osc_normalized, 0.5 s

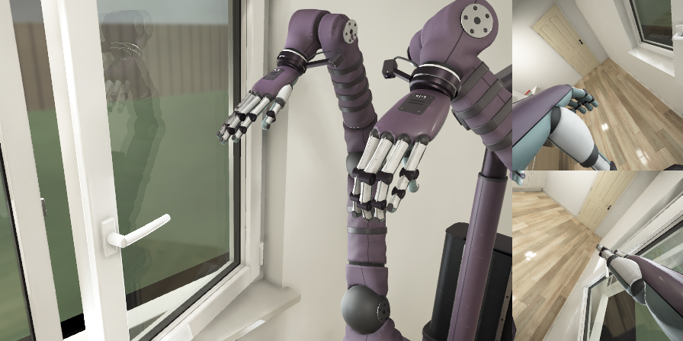R 238 -341 1532, 0 0 -100, 100 0 0, 32, tips 62 118 83, 27 159 110, 4 170 116, -18 162 111, -41 132 101. L 338 -13 1534, 0 0 -100, -100 0 0, 114, tips 15 24 137, 21 -109 141, 4 -109 141, -13 -110 136, -28 -111 118. Camera 862 279 1763, -64 -70 -32, -74 67 1

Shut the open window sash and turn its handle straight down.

[0.561, 0.075, -0.325, -0.062, -0.193, -0.247, 0.44, 0.000, 0.000, 0.000, 0.000, 0.000, 0.000, 0.000, 0.000, 0.000, 0.000, 0.000, 0.000, 0.000, 0.000, 0.000, 0.000, 0.000, 0.000, 0.000, 0.000, 0.000, -1.00, 0.000, 0.000, 0.000, 0.000, 0.000, 0.000, 0.000, 0.000, 0.000, 0.000, 0.000, 0.000, 0.000, 0.000, 0.000]
